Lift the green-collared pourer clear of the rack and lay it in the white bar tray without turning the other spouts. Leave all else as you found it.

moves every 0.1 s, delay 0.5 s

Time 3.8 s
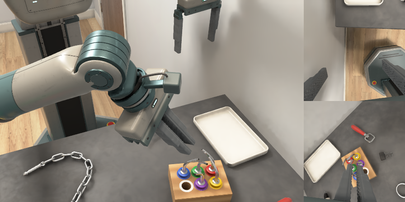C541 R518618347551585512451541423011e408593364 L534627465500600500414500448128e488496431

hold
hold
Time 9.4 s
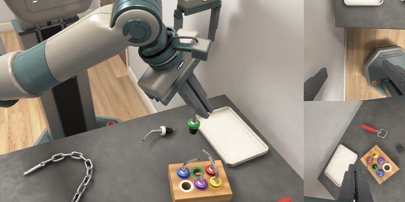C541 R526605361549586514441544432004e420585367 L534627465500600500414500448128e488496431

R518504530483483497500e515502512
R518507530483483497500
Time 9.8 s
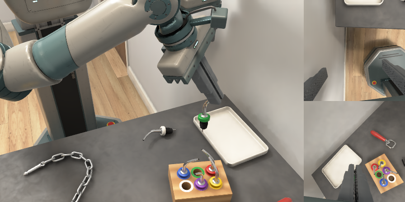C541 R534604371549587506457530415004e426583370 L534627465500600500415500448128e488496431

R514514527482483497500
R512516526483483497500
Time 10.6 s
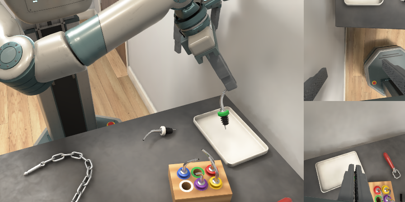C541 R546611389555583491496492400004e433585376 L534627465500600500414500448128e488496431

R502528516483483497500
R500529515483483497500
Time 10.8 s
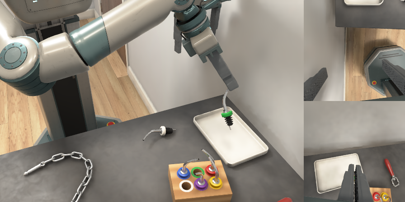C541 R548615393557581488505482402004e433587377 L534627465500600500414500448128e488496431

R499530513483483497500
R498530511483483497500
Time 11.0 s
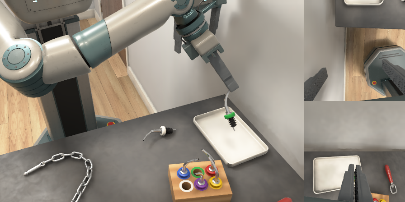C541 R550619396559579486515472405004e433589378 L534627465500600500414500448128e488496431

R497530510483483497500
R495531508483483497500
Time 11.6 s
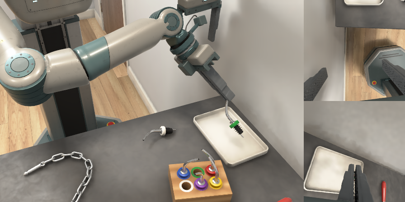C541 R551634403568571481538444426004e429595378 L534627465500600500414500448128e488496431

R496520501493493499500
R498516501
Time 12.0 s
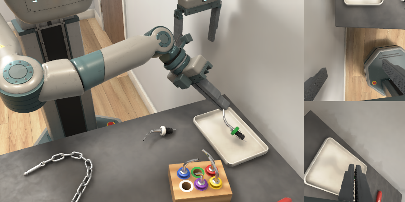C541 R550644405573566481549430447004e426599377 L534627465500600500414500448128e488496431

hold
hold
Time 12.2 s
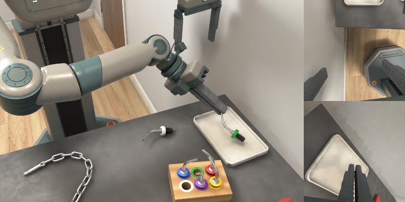C541 R549648405575564482552427456004e424600377 L534627465500600500414500448128e488496431

hold
R499499500500500500540
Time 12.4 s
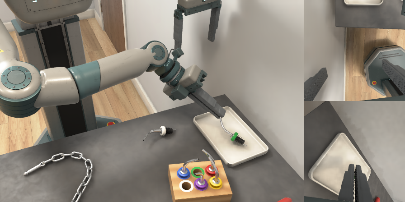C541 R549651405575563482552426458004e424602377 L534627465500600500414500448128e488496431

R499499500500500500540
R499499500500500500540
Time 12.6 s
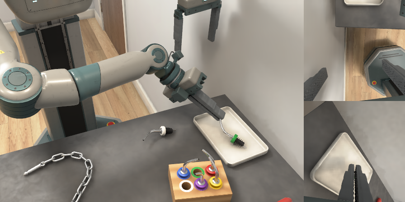C541 R549653405575563482552426458004e424602378 L534627465500600500414500448128e488496431

R499499501500500500510
R498497501
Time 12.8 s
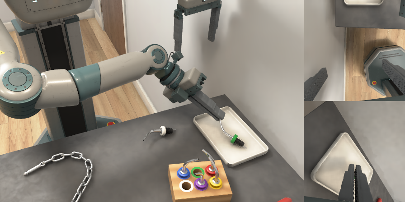C541 R549653405575563482552426458004e424602378 L534627465500600500414500448128e488496431

R493488502
R486477503
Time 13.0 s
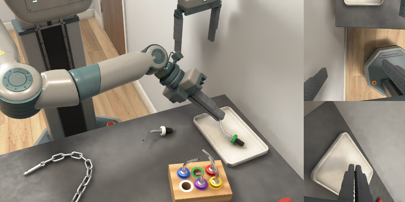C541 R549653405575563482552426458024e424602377 L534627465500600500414500448128e488496431

R480469505
R477465505
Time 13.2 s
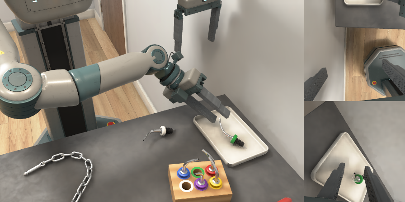C541 R549653405575563482552426458049e424602377 L534627465500600500414500448128e488496431

R475463506
R473462507e491480484
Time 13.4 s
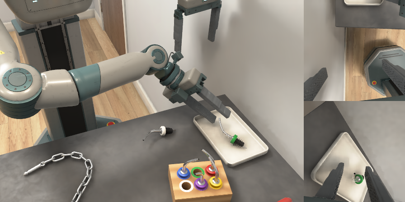C541 R549653406575563482552426458049e423602377 L534627465500600500414500448128e488496431

R470461508e490478483
R469459508
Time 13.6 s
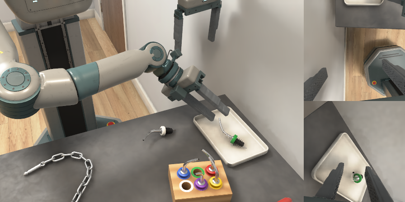C541 R546649406575563482552426458049e422600375 L534627465500600500414500448128e488496431

R466458508
R467459509
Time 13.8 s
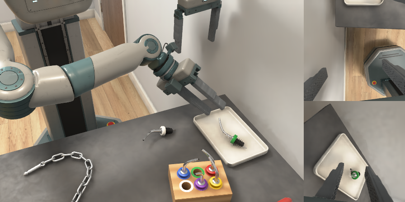C541 R542643407575563482552426458049e420598373 L534627465500600500414500448128e488496431

R475470506
hold
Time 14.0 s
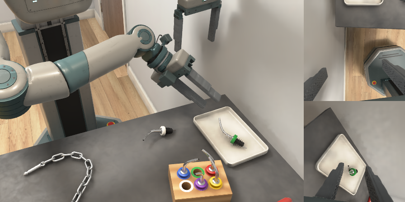C541 R538637408575563482552426458049e419594370 L534627465500600500414500448128e488497431

R495495502
hold
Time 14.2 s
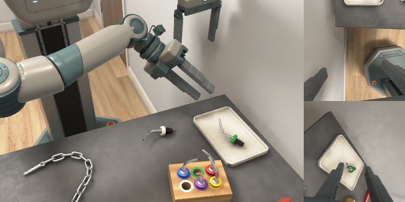C541 R533630410575563482552426458049e417590367 L534627465500600500414500448128e488497431

hold
hold
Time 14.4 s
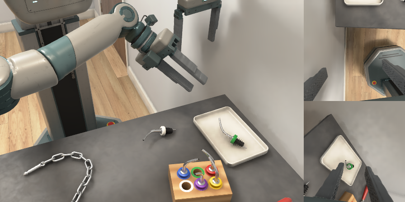C541 R527623411575563482552426458049e415587365 L534627465500600500414500448128e488497431

hold
hold
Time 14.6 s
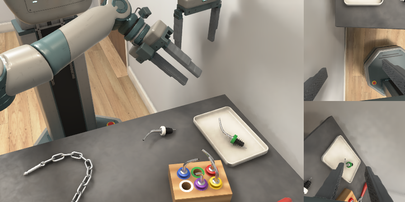C541 R525621411575563482552426458049e415587365 L534627465500600500414500448128e488497431

hold
hold
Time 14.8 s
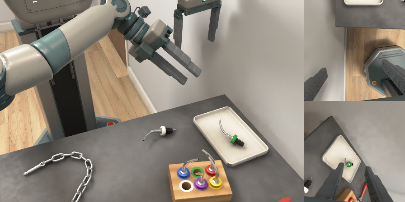C541 R525621411575563482552426458049e415587365 L534627465500600500414500448128e488497431

hold
hold
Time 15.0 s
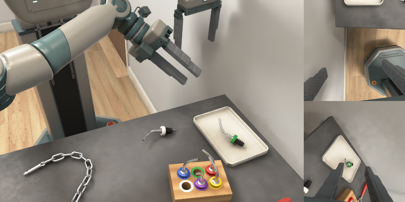C541 R525621412575563482552426458049e415587365 L534627465500600500414500448128e488497431

hold
hold
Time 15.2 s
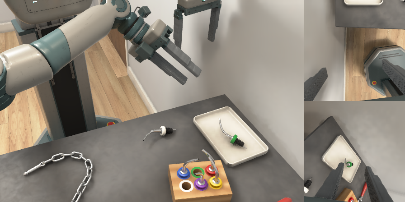C541 R525621412575563482552426458049e415587365 L534627465500600500414500448128e488497431

hold
hold
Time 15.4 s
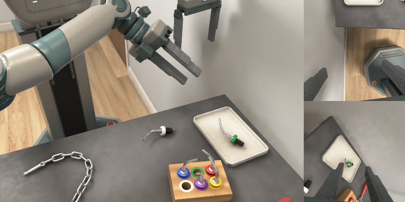C541 R525621412575563482552426458049e415587365 L534627465500600500414500448128e488497431

hold
hold
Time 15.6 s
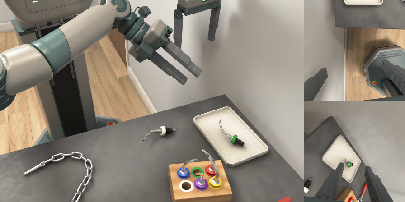C541 R525621412575563482552426458049e415587365 L534627465500600500414500448128e488497431

done
